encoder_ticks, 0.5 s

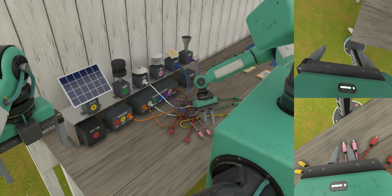R joints 87 67 -116 108 109 -76 -119, 402 -349 64, -46 23 -86, 46 89 -1, 24. L joints 120 74 -85 118 -66 115 -130, 412 389 453, 0 0 -100, 0 -100 0, 110. Torso joints 725. Base. Camera 18 453 814, 58 -58 -57, -73 -68 -5
3034,2808,730,3274,3284,1183,691,24,3410,2895,1080,3395,1299,3355,565,110,725,0,0,2048

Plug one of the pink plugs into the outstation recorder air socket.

2990,2783,729,3244,3270,1221,681,24,3410,2894,1080,3394,1298,3354,565,110,725,0,0,2048
